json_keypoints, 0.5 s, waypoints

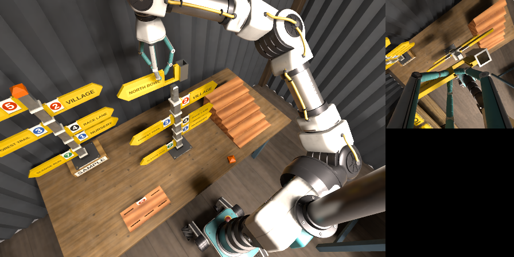R 583 42 622, -1 -5 -100, -89 -45 3, 13, tips 0 -9 199, 15 9 199, -11 6 199. Base. Camera 102 274 1104, 41 -34 -84, -60 -80 3
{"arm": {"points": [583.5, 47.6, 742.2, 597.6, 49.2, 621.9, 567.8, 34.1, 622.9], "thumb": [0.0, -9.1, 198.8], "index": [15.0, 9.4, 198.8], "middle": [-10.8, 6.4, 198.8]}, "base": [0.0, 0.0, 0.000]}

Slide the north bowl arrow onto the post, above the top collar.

{"arm": {"points": [587.6, 78.8, 731.1, 595.4, 77.8, 611.0, 578.2, 67.7, 611.6], "thumb": [-1.0, 8.9, 191.8], "index": [-6.6, -3.3, 189.6], "middle": [10.4, -10.4, 187.8]}, "base": [0.0, -0.1, 0.000]}
